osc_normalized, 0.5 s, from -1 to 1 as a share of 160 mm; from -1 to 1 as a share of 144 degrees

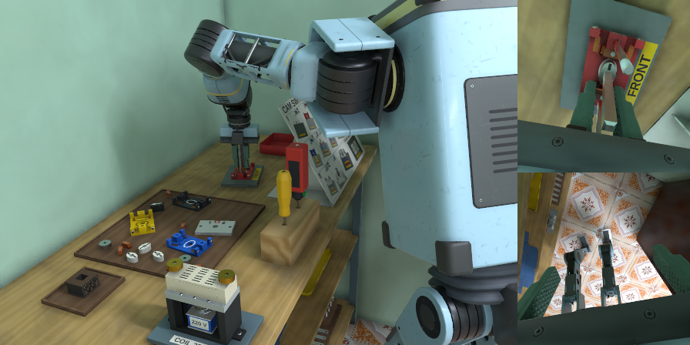R 330 -157 301, 0 0 -100, 0 -100 0, 110. L 546 384 54, 0 1 -100, -32 -95 -1, 19. Base. Camera -723 545 572, 91 -15 -39, -18 -98 -4

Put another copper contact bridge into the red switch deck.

[0.000, 0.000, 0.000, 0.000, 0.000, 0.000, -1.00, -0.013, 0.004, -0.049, 0.000, 0.000, 0.000, 0.70, 0.000, 0.000, 0.000]
